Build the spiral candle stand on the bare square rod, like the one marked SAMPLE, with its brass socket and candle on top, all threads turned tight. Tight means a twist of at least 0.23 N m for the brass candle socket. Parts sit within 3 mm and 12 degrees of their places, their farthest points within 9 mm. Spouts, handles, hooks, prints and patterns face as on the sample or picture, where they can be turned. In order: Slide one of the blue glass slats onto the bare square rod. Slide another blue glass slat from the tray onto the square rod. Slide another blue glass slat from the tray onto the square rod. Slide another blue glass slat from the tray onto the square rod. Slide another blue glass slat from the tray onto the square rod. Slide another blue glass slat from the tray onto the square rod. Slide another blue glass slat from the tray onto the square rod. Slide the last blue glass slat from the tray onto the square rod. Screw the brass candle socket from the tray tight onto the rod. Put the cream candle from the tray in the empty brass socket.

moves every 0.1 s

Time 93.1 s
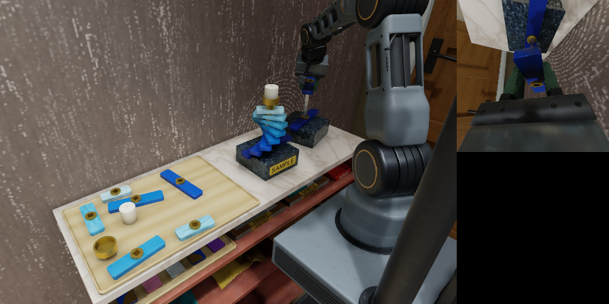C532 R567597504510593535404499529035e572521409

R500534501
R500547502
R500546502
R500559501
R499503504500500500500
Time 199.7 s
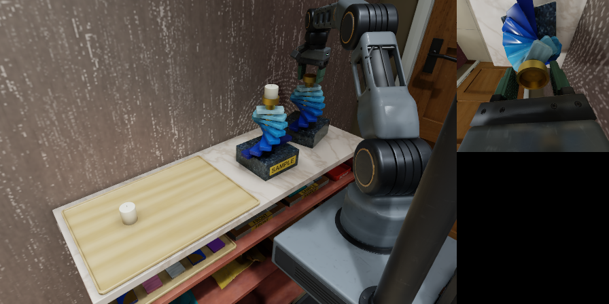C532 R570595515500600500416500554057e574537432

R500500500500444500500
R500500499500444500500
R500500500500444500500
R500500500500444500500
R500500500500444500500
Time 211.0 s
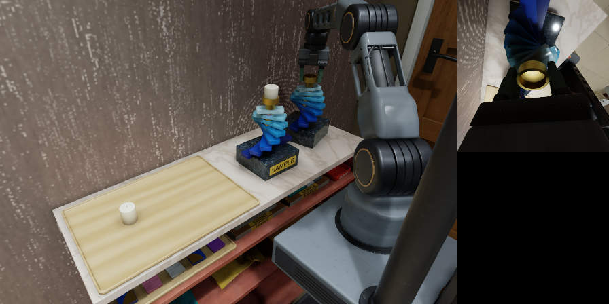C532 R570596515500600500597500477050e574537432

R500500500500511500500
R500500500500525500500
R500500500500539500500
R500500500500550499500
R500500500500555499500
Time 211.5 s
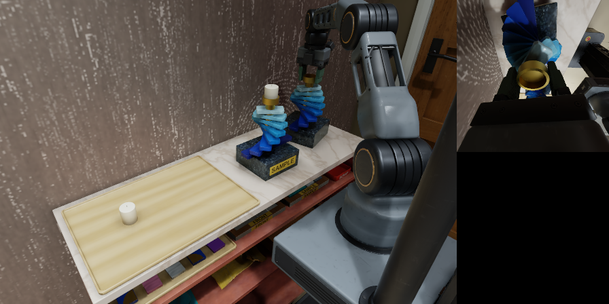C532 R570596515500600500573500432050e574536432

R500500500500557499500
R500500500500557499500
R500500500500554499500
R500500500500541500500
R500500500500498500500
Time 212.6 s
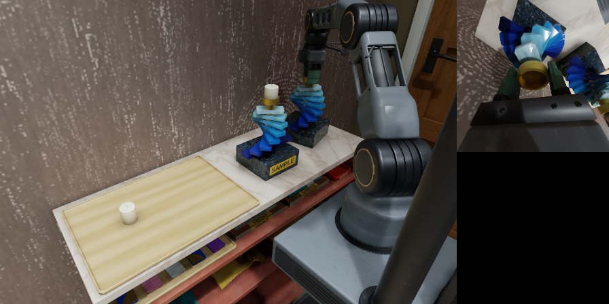C532 R570596515501600500502500400050e573536432

R500500500500506500500
hold
hold
R500500500500501500510
R500500500500501500507
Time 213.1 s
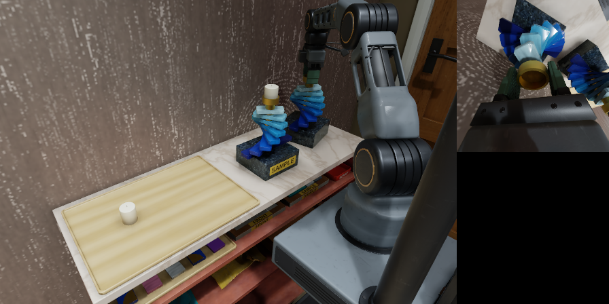C532 R570596515501600500498500400050e573536432

hold
hold
hold
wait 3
R500494500500500500507
R499486499
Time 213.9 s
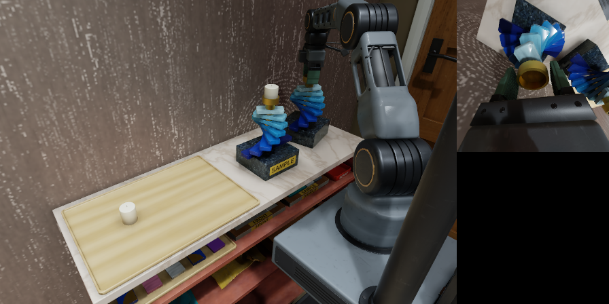C532 R570595515501600500498500400057e573536432

R494474497
R485466493500500501492
R471467486500500502500
R458475479500500503500
R451482475500501504500
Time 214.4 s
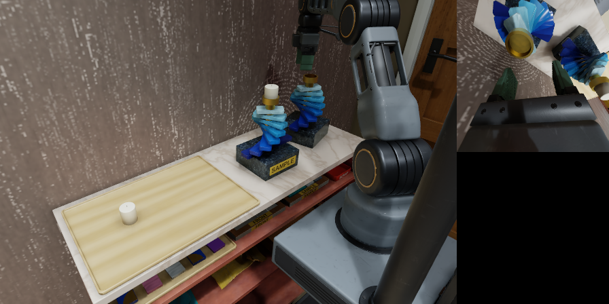C532 R559581510498600501497500400062e570531426

R449486473500501504500
R450489472500501504500
R449492471500501504500
R450495470500501504500
R451497469499500504500
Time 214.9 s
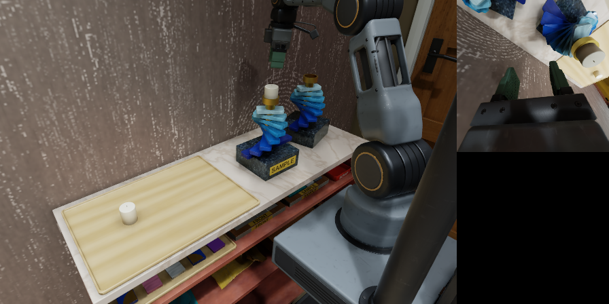C532 R533575495492600501495501400055e564524414

R451499468499500504500
R452502467500501504500
R453505466500501504500
R454508465500501504500
R455511465500501504500
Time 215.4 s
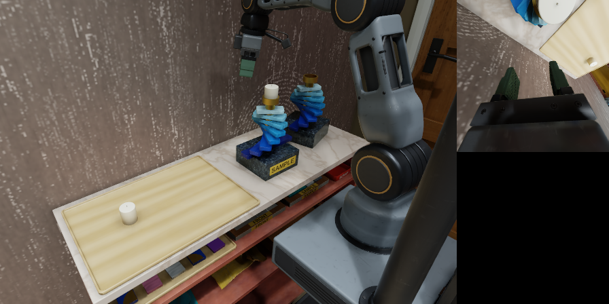C532 R508577477485599501494500400055e559521404

R456513464500501504500
R457514464500500504500
R458517463500500504500
R459520463500501504500
R461521463500501504500
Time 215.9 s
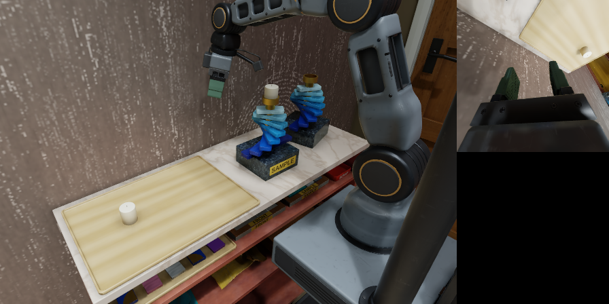C532 R486585457478598502493500400055e555520398

R462523463500501504500
R463525463500501504500
R464527463500500504500
R464527463500500503500
R464526463500501503500
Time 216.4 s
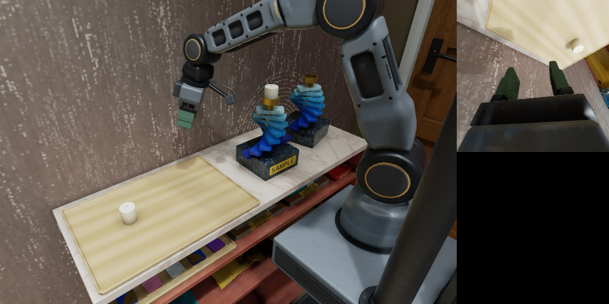C532 R467599437472596503492500400055e547521394

R465526463500501504500
R465527462500500504500
R465527463500500503500
R464527463500501503500
R464527463500501504500
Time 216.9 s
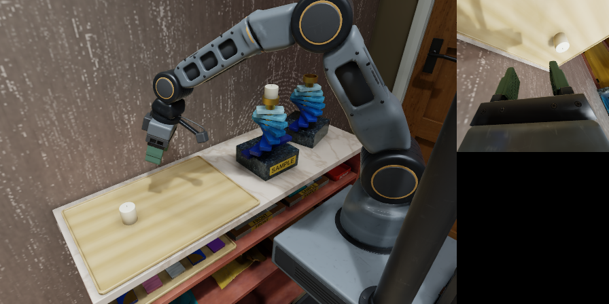C532 R448613417467594503490500400055e535527390

R467526465501500504500
R469526468501500503500
R473526472500501503500
R477526477
R486521486500500502500
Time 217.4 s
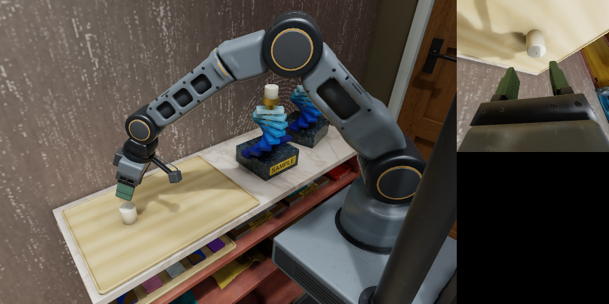C532 R433626401462592504489500401055e522536386

R493515493
R497507498
hold
hold
R501500500
hold
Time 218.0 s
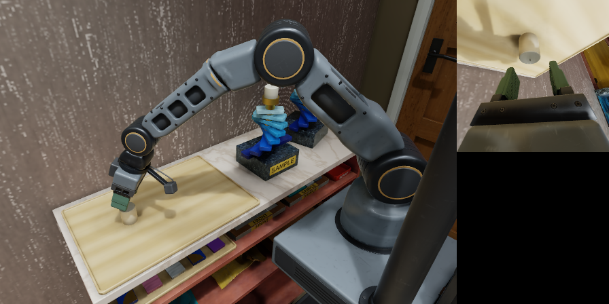C532 R431630399461592504489500401055e520538385

hold
hold
R499506502
R498513503501501500500
R498522503
R498525501
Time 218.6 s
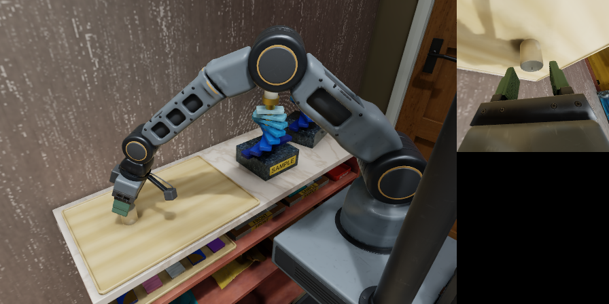C532 R431637400461592505488501401055e518541386

R499522501
R500514501500500500495
R500506500
R501503500
hold
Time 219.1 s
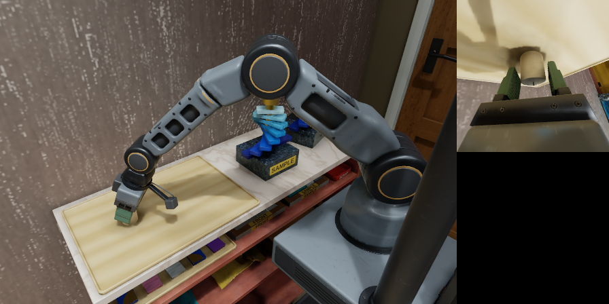C532 R430642400461592505488501401050e515544386

R500500500500500500495
R500500500
R500500500500500500495
hold
R500500500500500500495
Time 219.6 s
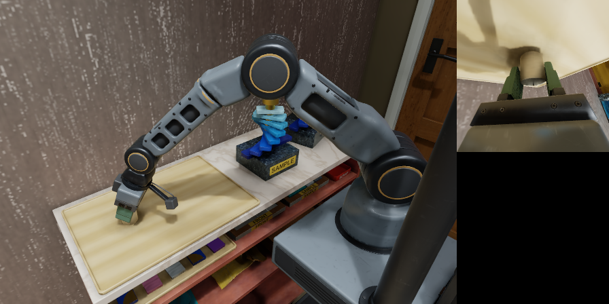C532 R430642400461592505488501401039e515544386

hold
hold
R500494500
R500486500500500500495
R502472502500501500500
R506461506500502500500
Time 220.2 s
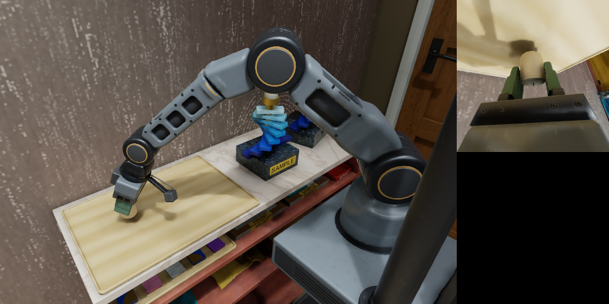C532 R431635401461592506488501401039e517541386

R514456515500504500500
R523459524500506500500
R530466532500509500500
R534472537500511500500
R537477539500511499500
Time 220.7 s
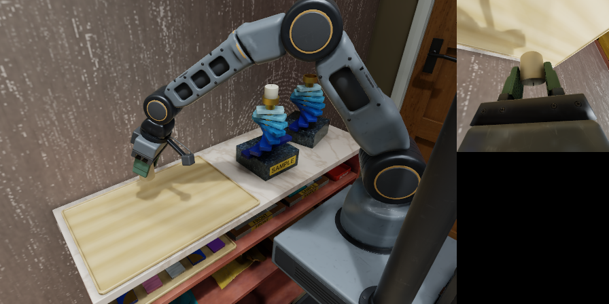C532 R445616416462592511473501404039e531529388

R537478540500511499500
R537478540500511500500
R537478540500511500500
R538478540500511500500
R537478540500511500500
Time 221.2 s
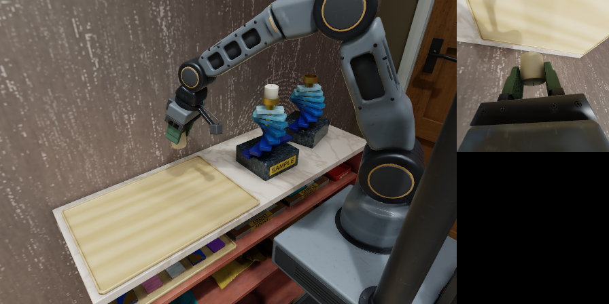C532 R464605436465592518455500411039e546521391

R537478539500511499500
R538478539500512499500
R538479539500512500500
R539480539500511500500
R539480539501511500500
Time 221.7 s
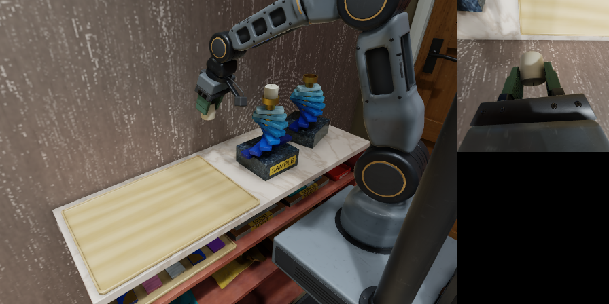C532 R484594457469592524438500422039e557518392

R540481538501511499500
R541482538500512499500
R542483538500512500500
R543483537501512500500
R545485536501512500500
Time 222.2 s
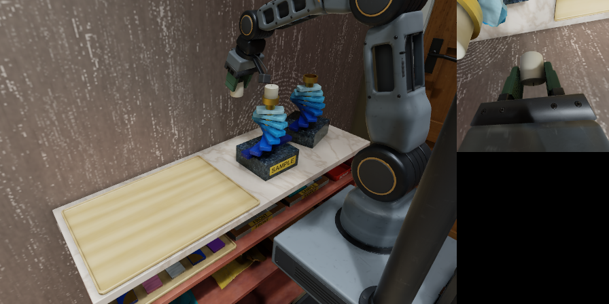C532 R505584476475592531423500436039e563516394

R545486535500512500500
R546488535500512500500
R546489534500512499500
R547490533500512499500
R548492532500512500500
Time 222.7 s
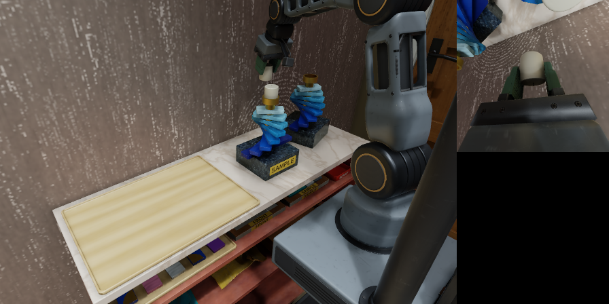C532 R529578494482592535411500454039e567517399

R550493531501512500500
R551495529501512500500
R551496528500512499500
R551499526500512499500
R550501525500511500500
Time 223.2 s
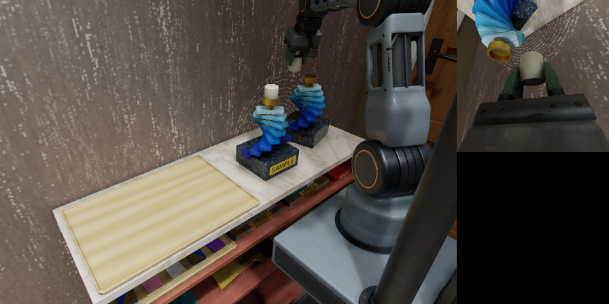C532 R556577509490592538403500475039e571520407

R546505522500510500500
R539509518500509500500
R525512512501506499500
R512511506501503500500
R503507502
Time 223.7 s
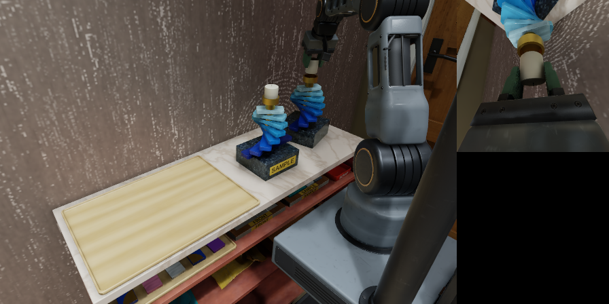C532 R570581516494592539401500485039e575523414

hold
hold
R500500499
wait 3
R500501500
R500503500
R499505500
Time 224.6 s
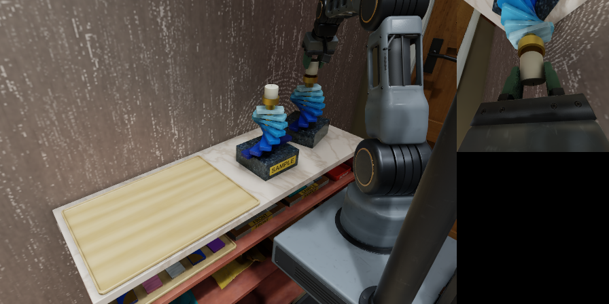C532 R570582516494592539401500485039e575523414

R499506500
R499506500
R500506500
R500505500
R500505500
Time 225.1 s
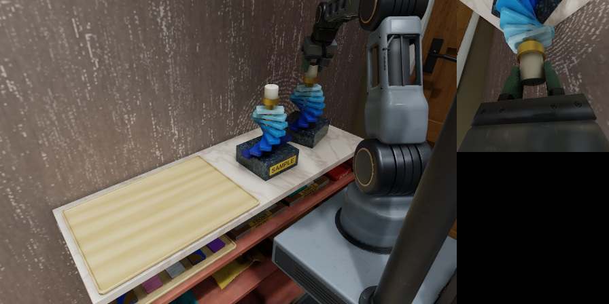C532 R570585516494592539401500485039e575523414

R500505500
R500506500
R500505500
R500505500
R500504500
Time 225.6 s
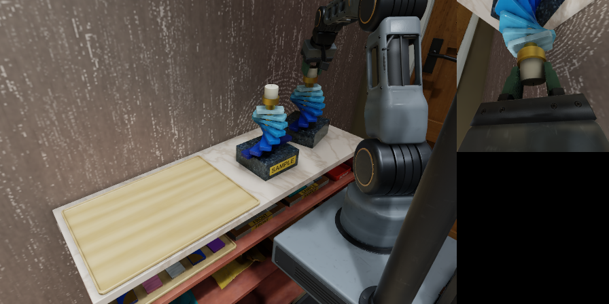C532 R570588516494592539401500485039e575523415

R500505499
R500500500
hold
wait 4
R500500500500500500511
hold
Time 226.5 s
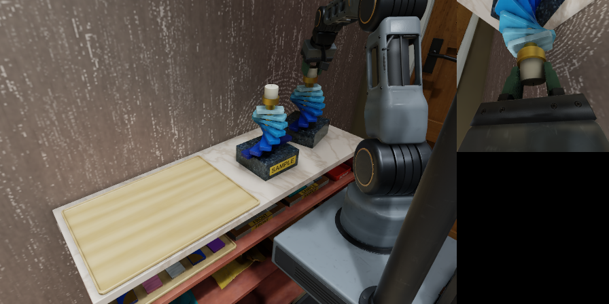C532 R570588516494592539401500485039e575523415

hold
hold
hold
hold
R500497499500500500525
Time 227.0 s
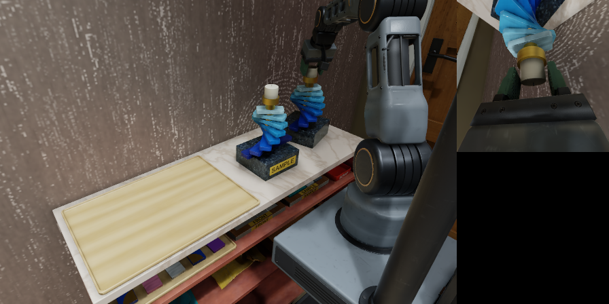C532 R570588516494592539401500485054e575523415

R501492497
R502483494500500500535
R505473488
R513470480
R524475469
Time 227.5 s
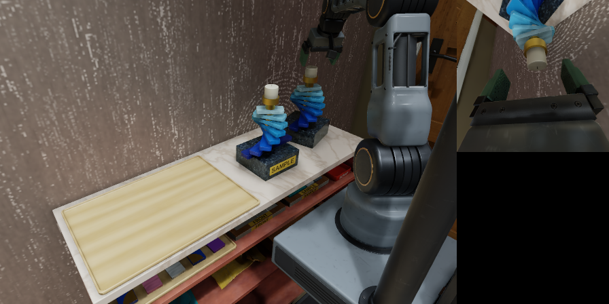C532 R574577510494592539401500485094e576520408

R530483464
R530488464
R524492471
R517495481
R510498490
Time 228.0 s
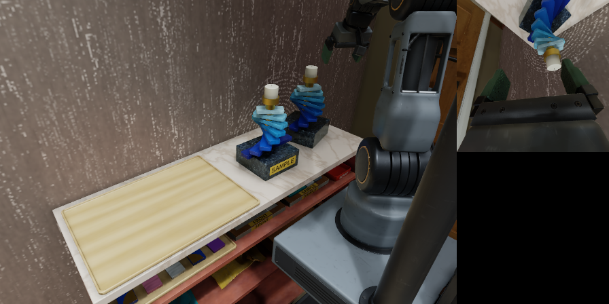C532 R586572495494592539401500485094e579515393

R504499496
R501500499
hold
hold
hold
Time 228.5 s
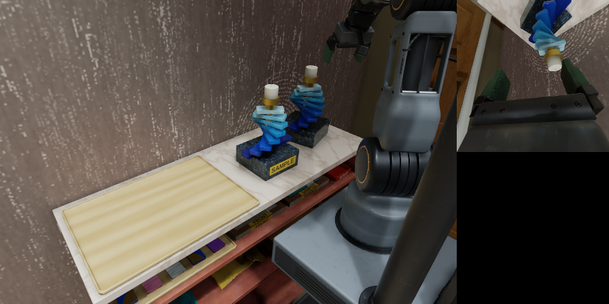C532 R587572495494592539401500485094e579515393

hold
hold
hold
hold
hold
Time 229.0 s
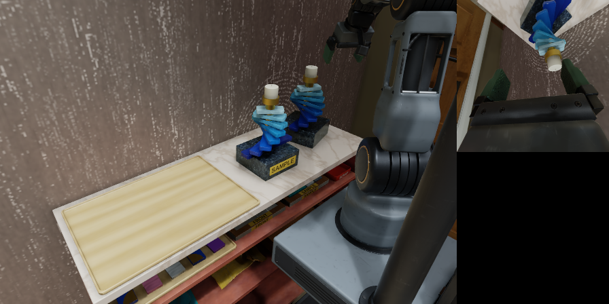C532 R587572495494592539401500485094e579515393

done
